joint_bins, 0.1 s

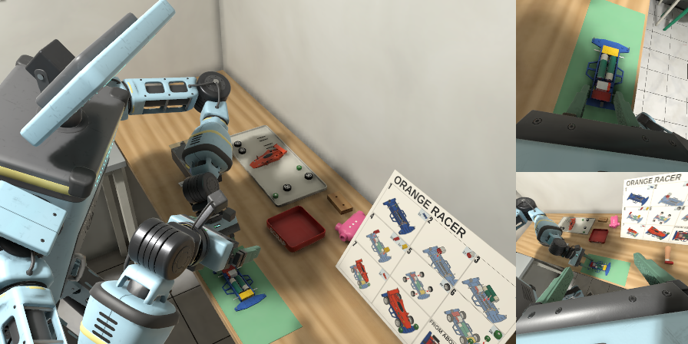R joints 76 60 -15 124 -75 81 1, 435 -228 371, 35 71 -61, 85 -51 -10, 110. L joints 104 32 -112 123 -143 48 55, 404 11 30, 31 -49 -81, -84 -54 1, 45. Torso joints 431. Base. Camera 517 -883 1039, -3 78 -62, 100 2 -2

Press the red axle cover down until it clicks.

128 128 128 128 128 128 128 255 129 128 128 129 129 128 128 104 128 128 128 128
